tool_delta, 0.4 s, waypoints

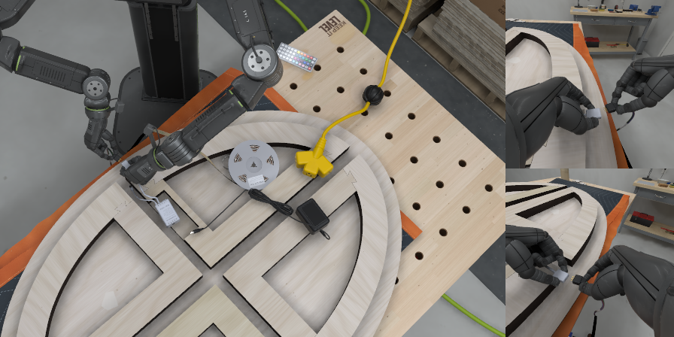R -281 1569 687, 47 84 -26, -64 13 -76, 0, tips 14 30 104, 14 48 106, 5 38 53, -9 36 47, -18 35 43. L -240 1573 657, -47 75 46, 58 -13 80, 4, tips 9 -28 104, 13 -51 105, 6 -37 53, -8 -36 47, -18 -35 43. Camera 1643, 6 92 38, 100 -6 0

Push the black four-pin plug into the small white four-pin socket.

R501520497497501500501t501508498i501491497m500500500r500500500l500499501 L503479500501499503496t505482494i503518493m500500500r500501500l500500500
